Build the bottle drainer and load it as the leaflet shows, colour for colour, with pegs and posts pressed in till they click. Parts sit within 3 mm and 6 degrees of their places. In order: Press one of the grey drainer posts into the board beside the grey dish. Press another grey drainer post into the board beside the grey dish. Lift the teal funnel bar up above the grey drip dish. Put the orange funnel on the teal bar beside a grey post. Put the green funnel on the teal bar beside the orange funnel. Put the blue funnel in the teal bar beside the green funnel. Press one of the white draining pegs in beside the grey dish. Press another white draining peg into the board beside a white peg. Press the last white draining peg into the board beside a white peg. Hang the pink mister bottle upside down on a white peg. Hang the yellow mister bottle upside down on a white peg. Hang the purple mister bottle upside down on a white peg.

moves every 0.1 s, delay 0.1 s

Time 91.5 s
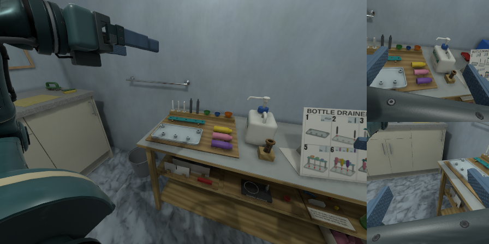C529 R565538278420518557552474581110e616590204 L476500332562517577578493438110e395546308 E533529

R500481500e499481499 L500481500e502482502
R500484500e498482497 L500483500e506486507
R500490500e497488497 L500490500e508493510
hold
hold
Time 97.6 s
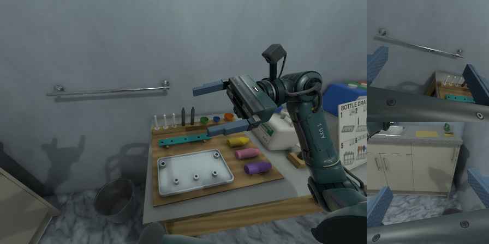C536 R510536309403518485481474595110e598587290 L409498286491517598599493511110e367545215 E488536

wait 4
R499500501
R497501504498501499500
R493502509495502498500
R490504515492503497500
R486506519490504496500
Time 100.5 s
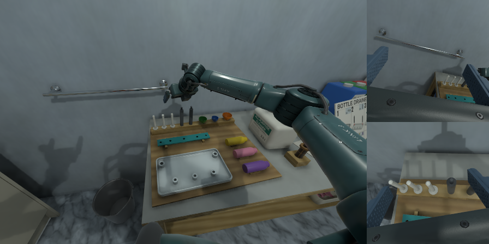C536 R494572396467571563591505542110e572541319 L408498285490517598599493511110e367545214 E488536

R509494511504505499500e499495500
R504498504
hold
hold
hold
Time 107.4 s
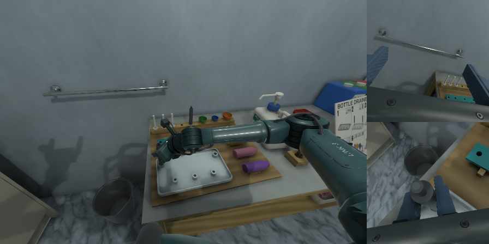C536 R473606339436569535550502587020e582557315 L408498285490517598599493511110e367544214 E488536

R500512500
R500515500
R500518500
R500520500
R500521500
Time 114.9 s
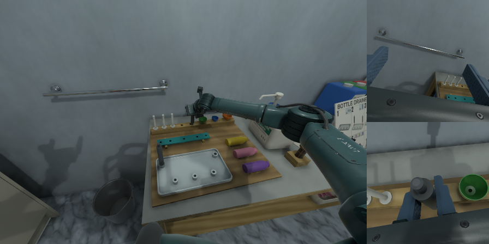C536 R515598402476567570595501531020e584552315 L408498285490517598599493511110e367545214 E488536

R520499453499492499500
R520499453499492500500
R521500453498492500500
R521500453498492499500
R520500454499492499500e532491469
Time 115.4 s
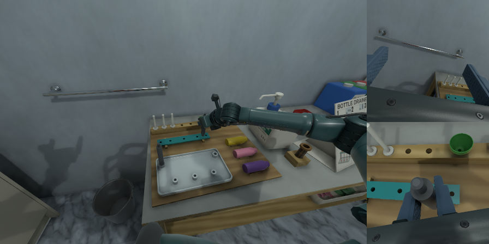C536 R526597376467568565589500545020e607550301 L408498285490517598599493511110e367545214 E488536

R518503458499493500500
R515506464499496500500
R511507476499498500500
R506506487
R503504494
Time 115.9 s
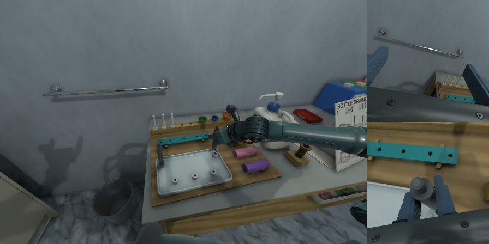C536 R534598356461569561584500554020e620548287 L408498285490517598599493511110e367545214 E488536

hold
hold
R500500500
hold
hold
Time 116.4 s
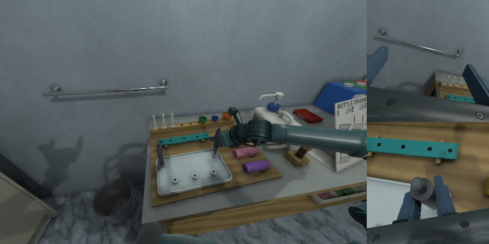C536 R535599354461569561584500554019e621548285 L408498285490517598599493511110e367545214 E488536

R502503500501500501500
R503507499502500502500
R503508499
R501508499
R500508500
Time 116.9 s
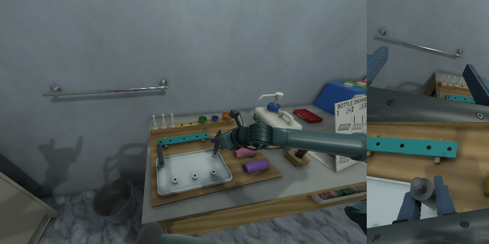C536 R536601354460567562584501554020e622549284 L408498285490517598599493511110e367545214 E488536

R500508500
R500506499
hold
hold
R500501500
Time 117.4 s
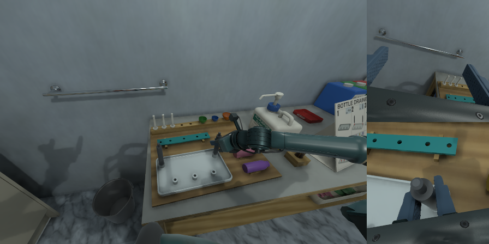C536 R536605354460567562584500554020e621550284 L408498285490517598599493511110e367545214 E488536

R500505500
R500509500
R500511499
R500512499
R500515500
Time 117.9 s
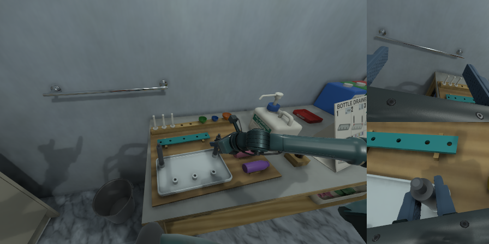C536 R536606354460567563584500554020e621551285 L408498285490517598599493511110e367545214 E488536

R500518500
R500520500
R500520499499500500500
hold
hold
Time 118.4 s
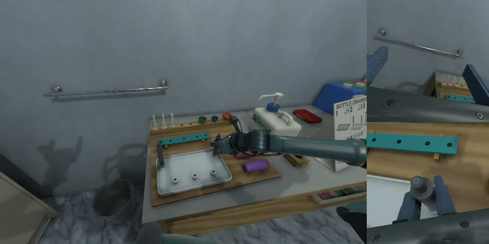C536 R536607355459565564584500554020e621552285 L408498285490517598599493511110e367545215 E488536

R500510499
R500501499497501499517
R500499499
R500498500
hold
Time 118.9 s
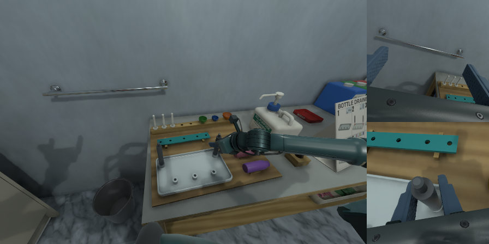C536 R536606354459567562584501554035e621551284 L408498285490517598599493511110e367544214 E488536

hold
hold
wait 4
R501500500
hold
hold
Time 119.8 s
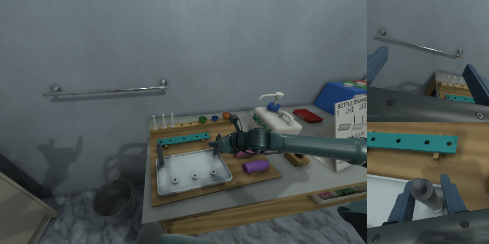C536 R537606354460567562584501554037e621551284 L408498285490517598599493511110e367544214 E488536

hold
R503495496
R506488491500499500503
R506480489500497500500
R503476490500495500504
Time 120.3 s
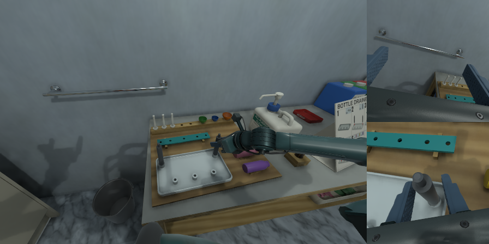C536 R538602351459567562584501555040e623550282 L408498285490517598599493511110e367545214 E488536

R495482499500490499500
R486489509500485499505
R480492517500482500500
R479495519500482500504
R479497518500482499500
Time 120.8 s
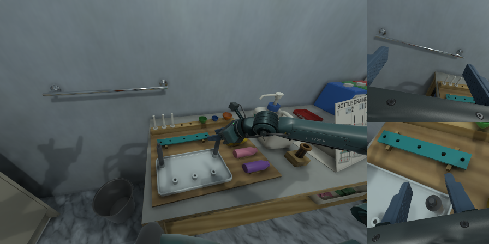C536 R532594355445567550568501574052e623547283 L408498285490517598599493511110e367545214 E488536

R480499517500482499505
R480500517500482499500
R480501517500483499505
R480503517500482500500e476504525
R481507516500482500500e475506523
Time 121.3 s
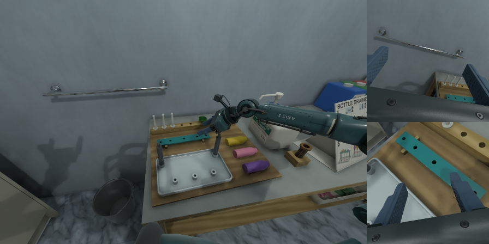C536 R521594364432568528539501592063e612548296 L408498285490517598599493511110e367544214 E488536

R482509515501482499500e473512521
R483512513501482499500e470514521
R484516513500483500500
R486518512500483499500
R487520511500482499500
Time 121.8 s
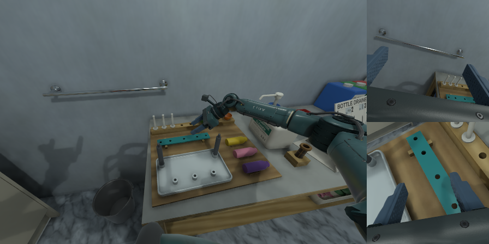C536 R511601372427568504506501600063e596555308 L408498285490517598599493511110e367545214 E488536

R488520511501483499500
R488521510501485499500
R489520507500489500500
R492517503500494500500
R495512501
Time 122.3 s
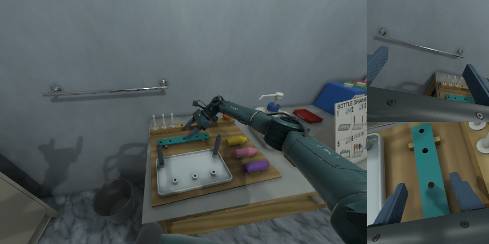C536 R505612376428568484478500598063e572561317 L408498285490517598599493511110e367545214 E488536

R498507500
R499504501
hold
R500500500
hold
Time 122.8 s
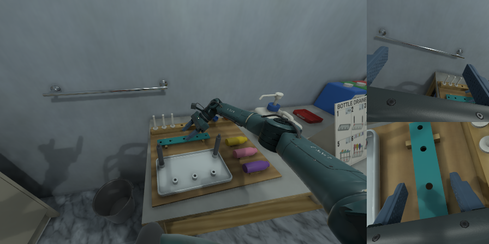C536 R503615377428568484478500598063e568562317 L408498285490517598599493511110e367545214 E488536

hold
R498505499
R495510498
R491516498500501500500
R489519498
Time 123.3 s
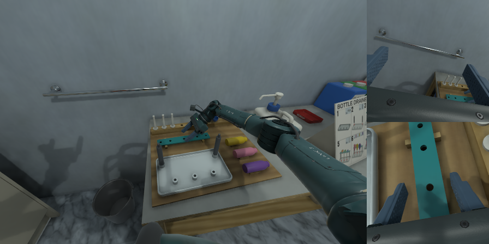C536 R502618376428568484478500598063e568563317 L408498285490517598599493511110e367545214 E488536

R491517497
R494512499
hold
R499502500
hold
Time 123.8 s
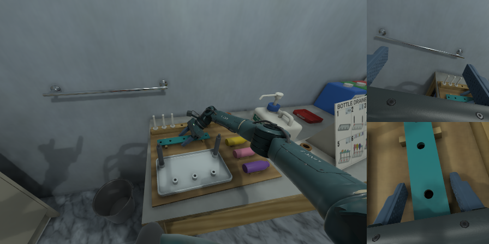C536 R498624375428568485479500598063e563567316 L408498285490517598599493511110e367545214 E488536

R500500500500501500475
hold
hold
hold
hold
hold
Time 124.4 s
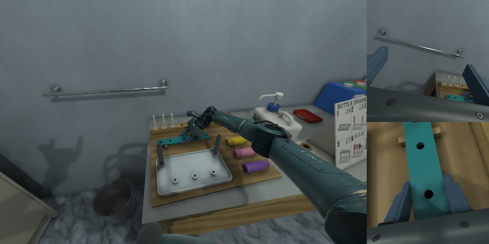C536 R498624375428568485480500598044e564567316 L408498285490517598599493511110e367545214 E488536

R500500500500500500492
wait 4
R500492499
R501482498
R502472492
R503466484500499500500
R504460478
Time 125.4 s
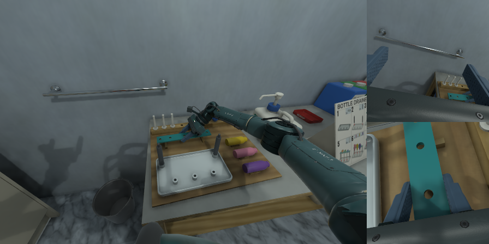C536 R499615373428568486480500598044e570564316 L408498285490517598599493511110e367545214 E488536

R505456474
R505454472500499499500e533475493
R505455472
R504465471
R505476470
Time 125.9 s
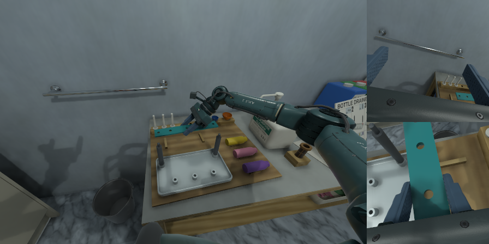C536 R502591358430569485479499598044e589552313 L408498285490517598599493511110e367544214 E488536

R504490477
R502500486
R500503493
R500502497
hold
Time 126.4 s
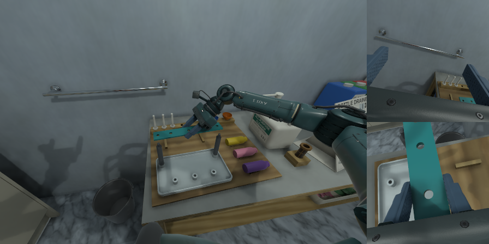C536 R503588349430569485478500598044e597550308 L408498285490517598599493511110e367544214 E488536

hold
hold
R502500494
R503500488499500501500
R503500483
R503501482500501501500
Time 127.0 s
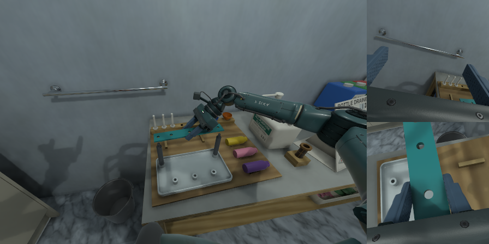C536 R504588346429569484478500598044e599550307 L408498285490517598599493511110e367544214 E488536

R502505488500500501500
R501508496
R500509500
R500509500
R500510499
